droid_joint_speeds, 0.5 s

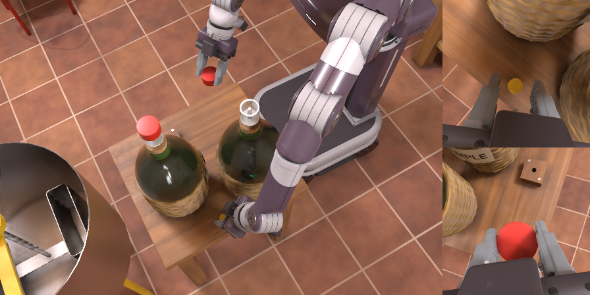R joints -30 23 41 107 0 -20 0, 418 14 213, 43 24 -87, 49 -87 0, 48. L joints 31 75 25 45 49 45 -127, 545 340 69, 29 -44 -85, -85 -53 -1, 41. Torso joints 660. Base. Camera 623 669 1219, -13 -40 -91, -89 44 -7

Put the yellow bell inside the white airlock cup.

[0.00, 0.00, 0.00, 0.00, 0.00, 0.00, 0.00, 0.62, -0.04, 0.13, -0.05, -0.09, 0.01, 0.00, 0.04, 0.56, 0.000, 0.000, 0.000, 0.000]
